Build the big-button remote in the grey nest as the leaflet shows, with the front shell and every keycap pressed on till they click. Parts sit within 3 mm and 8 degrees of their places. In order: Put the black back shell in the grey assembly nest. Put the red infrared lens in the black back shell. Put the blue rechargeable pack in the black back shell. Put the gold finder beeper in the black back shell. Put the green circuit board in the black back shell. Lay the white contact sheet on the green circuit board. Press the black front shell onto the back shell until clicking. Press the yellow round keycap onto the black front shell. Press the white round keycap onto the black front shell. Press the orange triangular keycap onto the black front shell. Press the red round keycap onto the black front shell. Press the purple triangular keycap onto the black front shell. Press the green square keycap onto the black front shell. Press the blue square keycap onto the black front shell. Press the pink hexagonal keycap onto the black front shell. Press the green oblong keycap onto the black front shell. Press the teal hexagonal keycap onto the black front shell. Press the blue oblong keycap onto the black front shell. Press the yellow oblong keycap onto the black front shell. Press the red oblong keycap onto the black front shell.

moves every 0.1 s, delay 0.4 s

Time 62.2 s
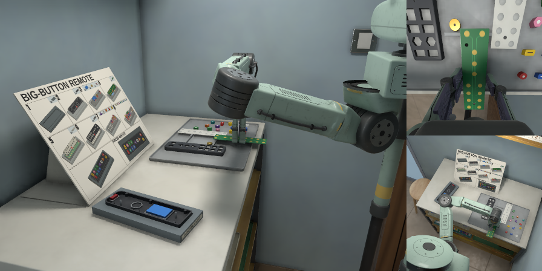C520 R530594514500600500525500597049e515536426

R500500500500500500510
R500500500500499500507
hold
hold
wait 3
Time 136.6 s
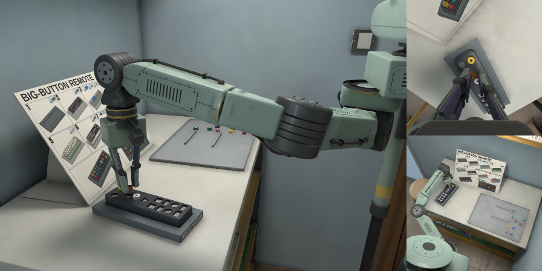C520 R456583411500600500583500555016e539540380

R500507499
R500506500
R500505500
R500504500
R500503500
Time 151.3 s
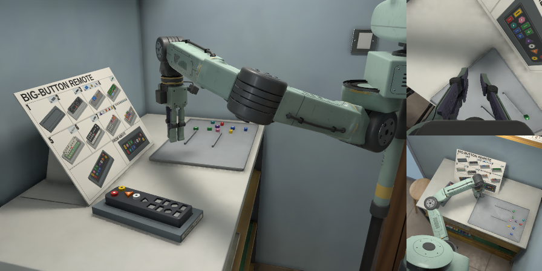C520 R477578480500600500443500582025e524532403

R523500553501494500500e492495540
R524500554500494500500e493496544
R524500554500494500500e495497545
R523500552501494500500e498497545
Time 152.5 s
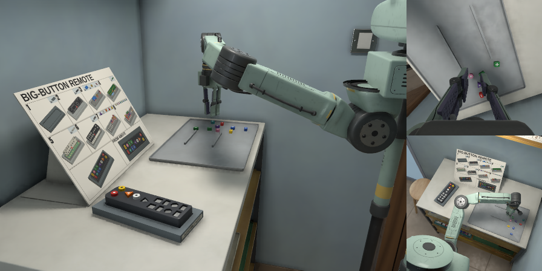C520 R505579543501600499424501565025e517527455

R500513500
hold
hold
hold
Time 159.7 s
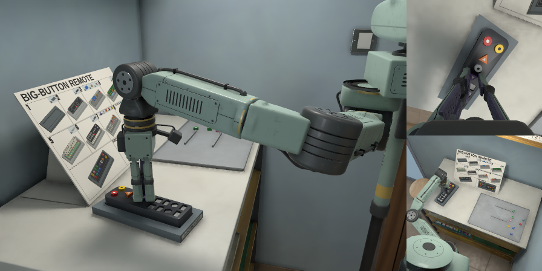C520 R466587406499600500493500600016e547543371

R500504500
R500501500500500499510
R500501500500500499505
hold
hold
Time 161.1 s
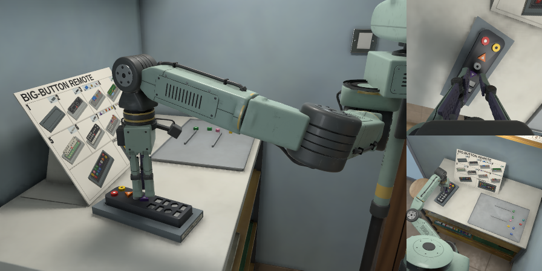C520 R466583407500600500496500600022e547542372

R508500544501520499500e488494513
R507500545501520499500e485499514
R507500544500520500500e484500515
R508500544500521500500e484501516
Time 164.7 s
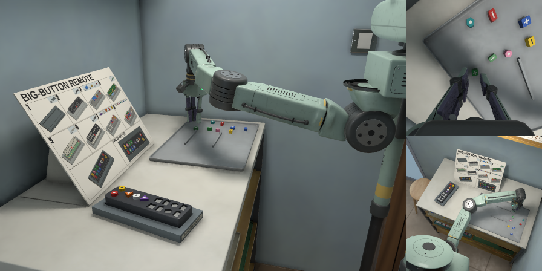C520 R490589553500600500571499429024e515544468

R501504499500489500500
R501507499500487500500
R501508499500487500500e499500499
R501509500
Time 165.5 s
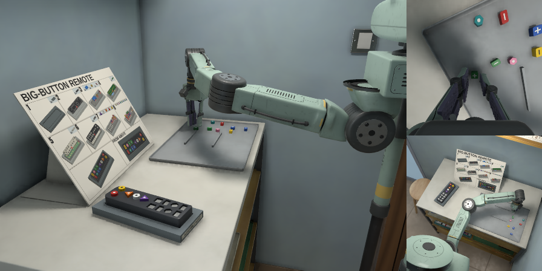C520 R490593552500600500582500443024e514545466

hold
R500500500500500500484
hold
R500500500
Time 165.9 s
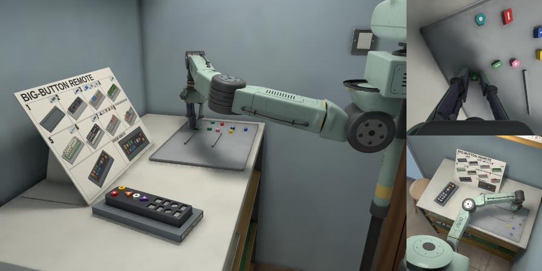C520 R490595552500600500583500444024e514546466

hold
hold
hold
hold
hold
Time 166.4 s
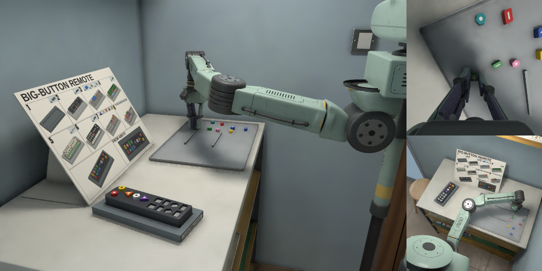C520 R490595552500600500583500444016e514546466

R500491500500499500500
R500481498500497500500
R499470490500493500500
R497466480499489500500e501480484
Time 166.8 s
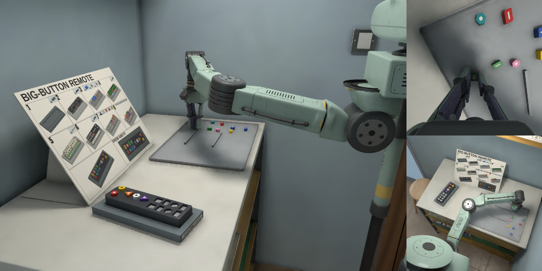C520 R490595552500600500583500444015e514546466

R495470466500485500500
R494479454500484500500
R492489446500483499500e495494449
R492495443499483499500e498495447
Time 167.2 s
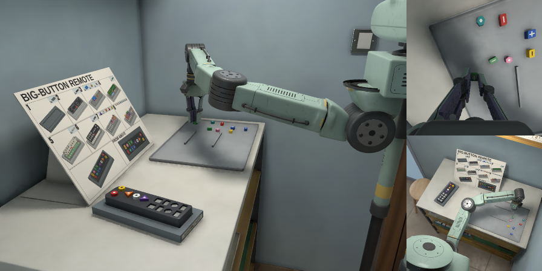C520 R490586550500600501586501449015e514543465

R492499443499482499500e500497449
R493500445499483499500e503500450
R492501443499483499500e506500449
R492501443500483499500e509500450
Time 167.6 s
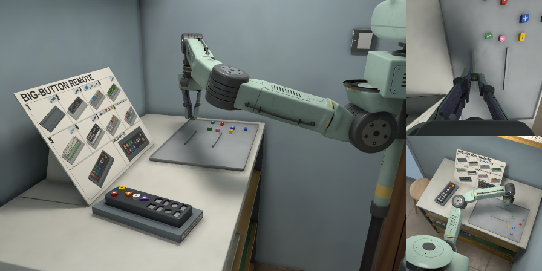C520 R487579531499600501596501471015e513538449

R492500443500482499500
R492500443499482499500
R492500444499483500500e515501458
R493500444499483500500e519499457
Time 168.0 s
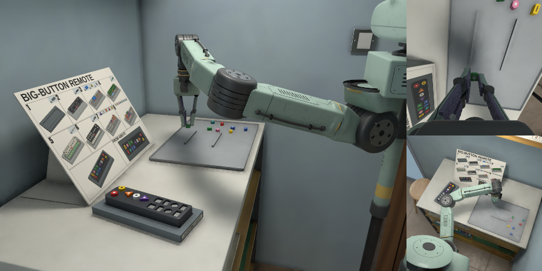C520 R485578508500600500600500494015e514537428

R493500444500483500500e520500460
R492500445500483499500e521501463
R492501444499483499500e522501465
R492500444499483500500e523501467
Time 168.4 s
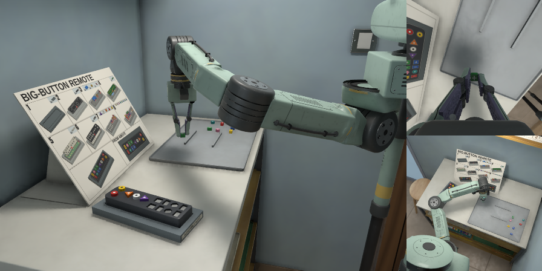C520 R482578487500600500599500517015e520538408

R492500445499484500500e523502470
R492500444500483500500e525500471
R492500444500483500500e528488475
R493500445499483500500e528486478
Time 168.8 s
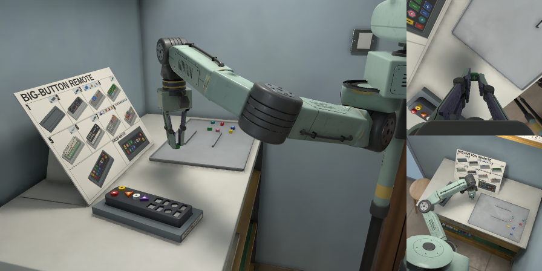C520 R479578461500600500591500543015e529538392

R493500445499483500500e525492481
R492500444500483500500e522499482
R492500444500483500500e519500485
R492500444499483500500e517501487
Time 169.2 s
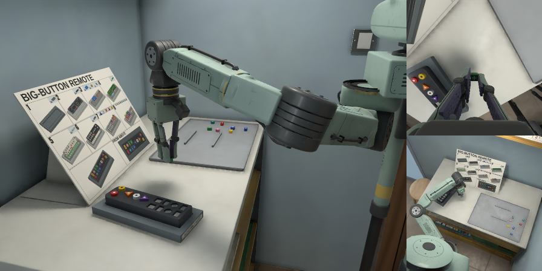C520 R475578438500600500578500563015e539537380

R493502450499485500500e513502490
R494504456499486500500e510503492
R496510472499490500500e507505494
R498514487500495500500e504505496
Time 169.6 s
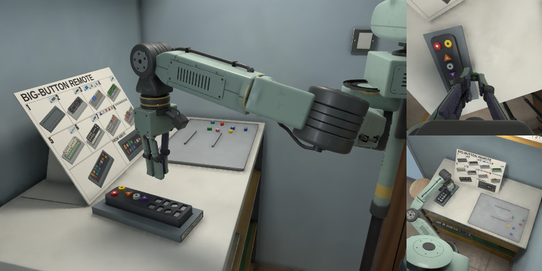C520 R473578415500600501560499580015e549535373

R499510497e501504498
R500504500
hold
hold
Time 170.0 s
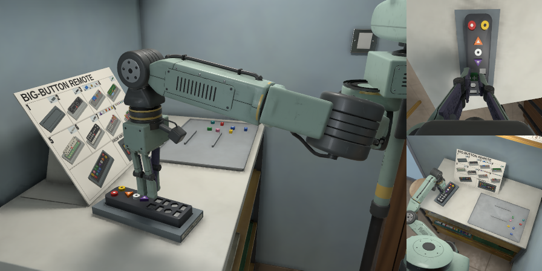C520 R471581400500600500545500589015e553537369

R500504500
R499507500
R499508500
R500505500
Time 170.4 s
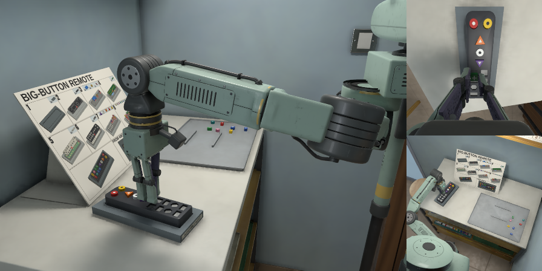C520 R471583399500600500545499589015e553538369

R500504500
R500504500
R500504500
R500504500
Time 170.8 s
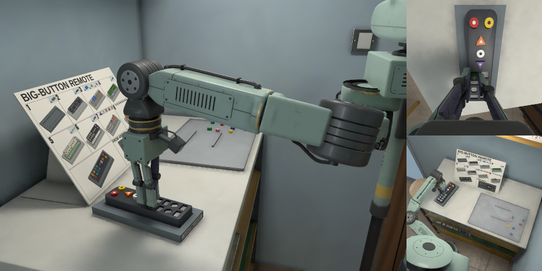C520 R470585399500600501545499589015e553539368

R500505500
R500507500
R500508500500499500500
hold
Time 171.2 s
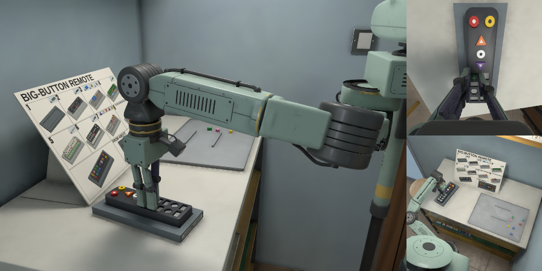C520 R470587399500600500545499589015e553540368

hold
R500504500
R500501500500500499510
R500501500500500500505
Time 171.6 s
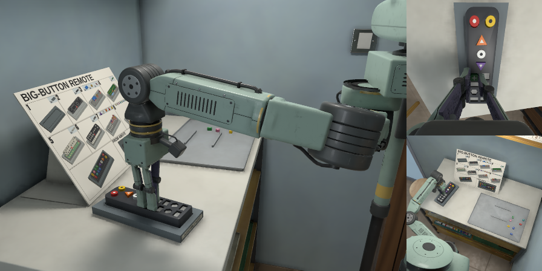C520 R470587399500600500544500590015e553540368

hold
hold
hold
hold
R500491500500500500504
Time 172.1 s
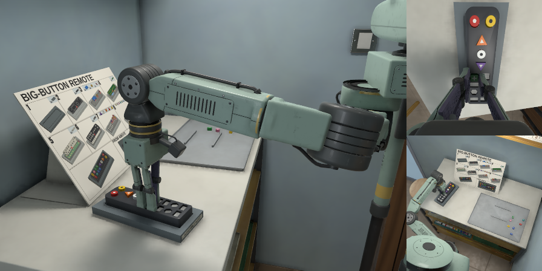C520 R470587399500600500544500590018e553540368

R501482503
R505477514e499485505
R510480528500499500500e499484506
R515487541499498500500e498487506
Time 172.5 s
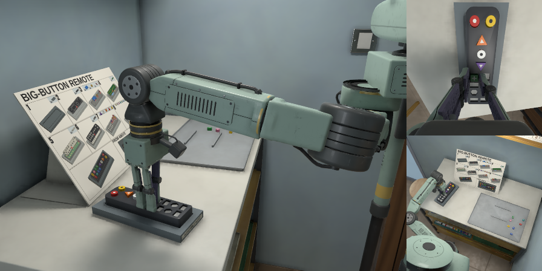C520 R470587399500600500544500590020e554540368

R519495549e495492506
R520500552500498499500e492495507
R520500553501498499500e490494509
R519500552501498500500e489491512
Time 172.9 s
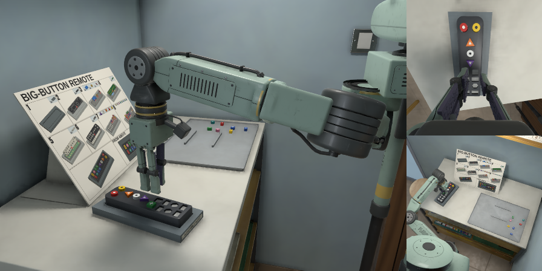C520 R473579407499600500543500590024e554536369

R520500553500498500500
R520500553
R520500553501498499500e483492518
R519500552501498500500e483490521
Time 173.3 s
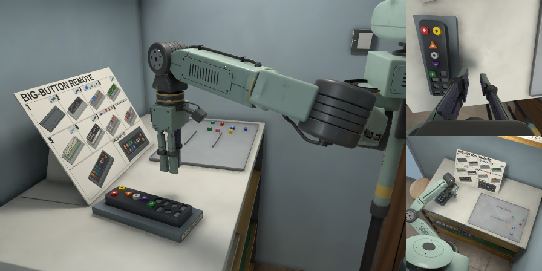C520 R481578428500600500541500591024e551532372

R519500552501498500500e482490523
R520500554500498500500e475500526
R520500553e472507527
R520500553501498500500
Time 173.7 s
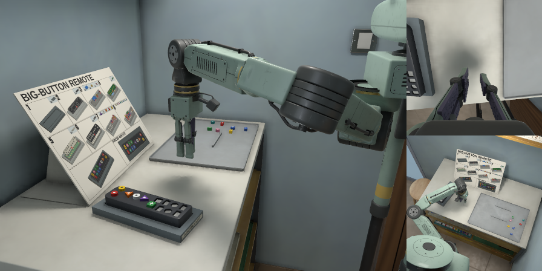C520 R489578450500600500538500592024e545529379

R519500551501498500500
R519500552500498500500e476501537
R520500553500498500500e474507541
R519500552e479502542
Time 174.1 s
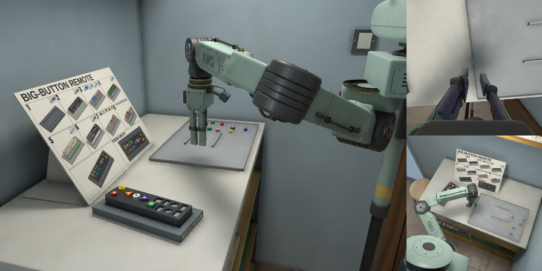C520 R497578472500600499536501593024e535528389

R519500552501498500500
R520500553501498500500
R520500553501498500500
R520500553500498500500e487507550
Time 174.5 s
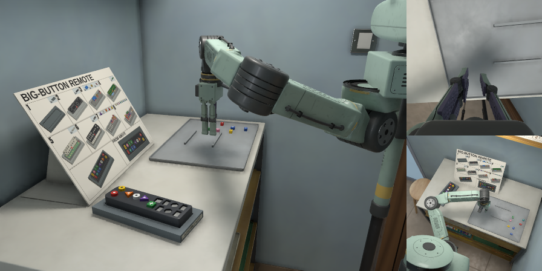C520 R505578494500600499533501594024e525528405

R520500553501498500500e489509552
R520500553501498500500e494505552
R519500551e500498550
R519503552500498500500e504498551
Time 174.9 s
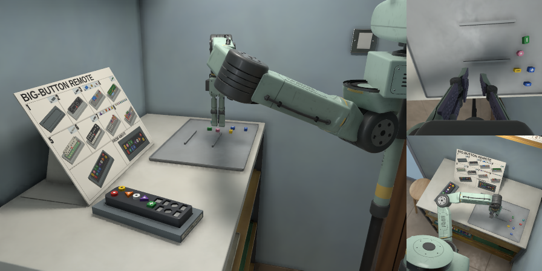C520 R513578515500600500530500595024e519527424

R519507551
R516515544501498501500
R511523532
R506525517
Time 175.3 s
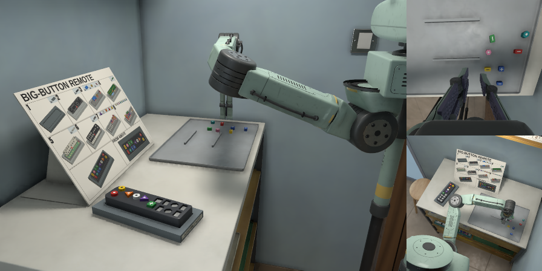C520 R521578537500600500528500596024e516529446

R502521506501499500500
R500512501e499502500
Re500498498
hold
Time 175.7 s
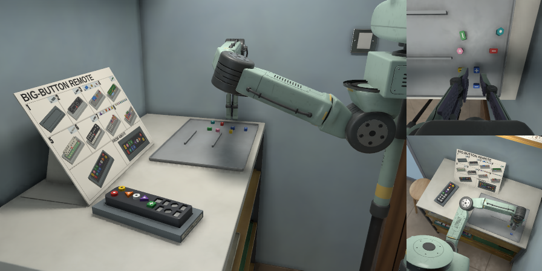C520 R527584553500600499526501597024e518531464

R500500499
R500501499
R501506499
R501510500500501500500
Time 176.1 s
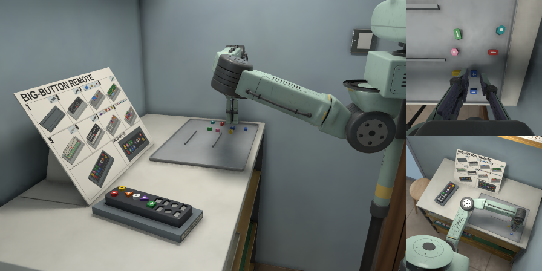C520 R527590554500600500525500597024e517533465

R500511500
R500509500
R500506500
R500504500
